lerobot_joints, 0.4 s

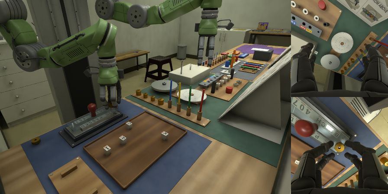R joints -38 -17 25 103 122 145 24, 324 -11 862, 0 -1 -100, -72 69 0, 28, tips 18 -22 147, 18 22 146, -18 21 147, -18 -21 147. L joints 23 -15 80 48 118 150 -140, 466 364 995, 0 0 -100, 57 -82 0, 126, tips 18 74 147, 18 -74 147, -18 -74 147, -18 74 147. Torso joints 772. Base. Camera 842 -270 1172, -69 57 -45, 65 76 -3
{"right_j1.pos": -37.8, "right_j2.pos": -17.4, "right_j3.pos": 25.4, "right_j4.pos": 103.3, "right_j5.pos": 121.6, "right_j6.pos": 145.3, "right_j7.pos": 23.6, "right_grip.pos": 22, "right_thumb_x.pos": 18.3, "right_thumb_y.pos": -21.8, "right_thumb_z.pos": 146.7, "right_index_x.pos": 18.4, "right_index_y.pos": 21.7, "right_index_z.pos": 146.5, "right_middle_x.pos": -18.4, "right_middle_y.pos": 21.1, "right_middle_z.pos": 146.6, "right_ring_x.pos": -18.4, "right_ring_y.pos": -21.2, "right_ring_z.pos": 146.6, "left_j1.pos": 23.3, "left_j2.pos": -15.0, "left_j3.pos": 80.2, "left_j4.pos": 48.5, "left_j5.pos": 118.0, "left_j6.pos": 150.2, "left_j7.pos": -140.3, "left_grip.pos": 100, "left_thumb_x.pos": 18.4, "left_thumb_y.pos": 74.0, "left_thumb_z.pos": 146.6, "left_index_x.pos": 18.4, "left_index_y.pos": -74.1, "left_index_z.pos": 146.5, "left_middle_x.pos": -18.4, "left_middle_y.pos": -74.1, "left_middle_z.pos": 146.5, "left_ring_x.pos": -18.4, "left_ring_y.pos": 74.1, "left_ring_z.pos": 146.5, "t1.pos": 772.4, "forward.pos": 0.0, "left.pos": 0.0, "turn_left.pos": 0.0}

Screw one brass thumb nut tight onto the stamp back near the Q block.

{"right_j1.pos": -38.8, "right_j2.pos": -22.9, "right_j3.pos": 33.9, "right_j4.pos": 98.6, "right_j5.pos": 124.7, "right_j6.pos": 141.6, "right_j7.pos": -27.4, "right_grip.pos": 22, "right_thumb_x.pos": 18.2, "right_thumb_y.pos": -21.4, "right_thumb_z.pos": 146.7, "right_index_x.pos": 18.4, "right_index_y.pos": 22.3, "right_index_z.pos": 146.5, "right_middle_x.pos": -18.4, "right_middle_y.pos": 21.4, "right_middle_z.pos": 146.7, "right_ring_x.pos": -18.4, "right_ring_y.pos": -21.2, "right_ring_z.pos": 146.7, "left_j1.pos": 23.3, "left_j2.pos": -15.0, "left_j3.pos": 80.2, "left_j4.pos": 48.5, "left_j5.pos": 118.0, "left_j6.pos": 150.2, "left_j7.pos": -140.3, "left_grip.pos": 100, "left_thumb_x.pos": 18.4, "left_thumb_y.pos": 74.0, "left_thumb_z.pos": 146.6, "left_index_x.pos": 18.4, "left_index_y.pos": -74.1, "left_index_z.pos": 146.5, "left_middle_x.pos": -18.4, "left_middle_y.pos": -74.1, "left_middle_z.pos": 146.5, "left_ring_x.pos": -18.4, "left_ring_y.pos": 74.1, "left_ring_z.pos": 146.5, "t1.pos": 772.4, "forward.pos": 0.0, "left.pos": 0.0, "turn_left.pos": 0.0}
